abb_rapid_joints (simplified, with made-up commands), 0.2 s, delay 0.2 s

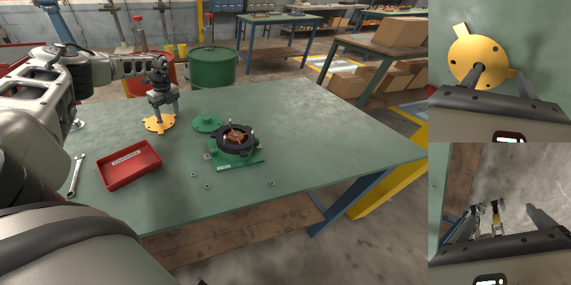R joints 118 58 -95 122 -67 98 -115, 342 -214 1067, 0 0 -100, 0 -100 0, 110. L joints 91 59 -111 50 -77 75 70, 496 538 868, 1 1 -100, 98 -18 1, 71. Torso joints 394. Base. Head 34 43. Camera 109 47 1272, 61 41 -68, 56 -83 0
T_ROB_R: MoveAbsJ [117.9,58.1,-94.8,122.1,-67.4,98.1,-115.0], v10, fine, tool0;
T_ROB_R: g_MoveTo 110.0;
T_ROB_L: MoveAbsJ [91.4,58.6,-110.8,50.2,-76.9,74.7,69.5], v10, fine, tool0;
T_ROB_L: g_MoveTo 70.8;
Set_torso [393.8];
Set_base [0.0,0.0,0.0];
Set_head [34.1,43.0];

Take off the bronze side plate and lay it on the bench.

T_ROB_R: MoveAbsJ [117.9,58.2,-94.8,122.2,-67.4,98.1,-115.0], v10, fine, tool0;
T_ROB_L: MoveAbsJ [91.1,58.2,-110.8,49.6,-76.9,75.1,69.4], v20, fine, tool0;
T_ROB_L: g_MoveTo 30.6;
